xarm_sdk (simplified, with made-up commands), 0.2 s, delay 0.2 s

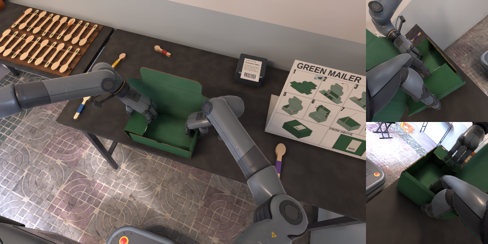R 601 -110 812, -5 -7 -100, -9 99 -7, 3, tips 17 37 122, 24 57 122, 6 56 124, -13 54 120. L 585 101 859, 2 -4 -100, 1 100 -4, 62, tips 17 8 123, 25 -69 125, 6 -72 125, -14 -65 120. Base. Camera 210 -184 1659, 45 15 -88, 32 -95 0
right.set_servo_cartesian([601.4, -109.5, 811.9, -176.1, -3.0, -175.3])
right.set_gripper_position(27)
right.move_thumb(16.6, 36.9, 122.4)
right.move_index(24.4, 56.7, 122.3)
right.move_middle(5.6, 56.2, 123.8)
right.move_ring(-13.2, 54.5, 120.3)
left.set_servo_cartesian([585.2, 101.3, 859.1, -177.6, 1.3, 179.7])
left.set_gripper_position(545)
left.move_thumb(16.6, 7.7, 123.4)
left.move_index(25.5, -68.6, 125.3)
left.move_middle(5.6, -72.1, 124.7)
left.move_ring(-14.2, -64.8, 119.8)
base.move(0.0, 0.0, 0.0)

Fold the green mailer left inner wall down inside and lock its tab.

right.set_servo_cartesian([601.8, -109.4, 807.0, -176.0, -3.3, -175.3])
right.set_gripper_position(0)
right.move_thumb(22.4, 67.8, 107.4)
right.move_index(22.5, 38.3, 113.1)
right.move_middle(5.6, 47.9, 119.3)
right.move_ring(-13.3, 50.8, 118.2)
left.set_servo_cartesian([585.4, 109.8, 858.3, -165.9, 0.8, 179.7])
left.set_gripper_position(407)
left.move_thumb(17.4, -24.9, 126.7)
left.move_index(24.0, -49.8, 119.3)
left.move_middle(5.6, -58.2, 121.6)
left.move_ring(-14.1, -61.5, 119.8)
